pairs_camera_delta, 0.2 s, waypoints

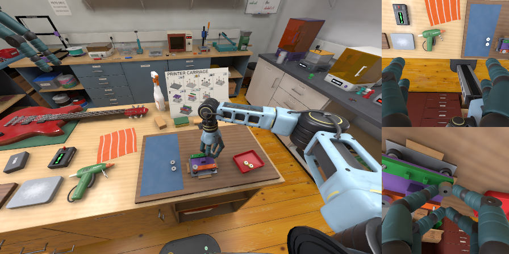R 100 122 579, 15 85 50, 86 -37 36, 15, tips 19 -15 130, 19 16 131, -19 6 127, -19 -6 127. L -372 -132 267, 0 71 71, 98 -12 12, 112, tips 19 66 131, 19 -66 131, -19 -66 131, -19 66 131. Base. Head -10 45. Camera 1448, 0 -70 -71

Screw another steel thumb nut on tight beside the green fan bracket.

R: position x=-9 y=+2 z=-1 rotation rx=+0.0 ry=+26.4 rz=+26.6 grip=-15 thumb thumb_x=+0 thumb_y=+12 thumb_z=-5 index index_x=+0 index_y=-22 index_z=-10 middle middle_x=+0 middle_y=-9 middle_z=-4 ring ring_x=+0 ring_y=+9 ring_z=-4 | L: position x=+0 y=+0 z=+0
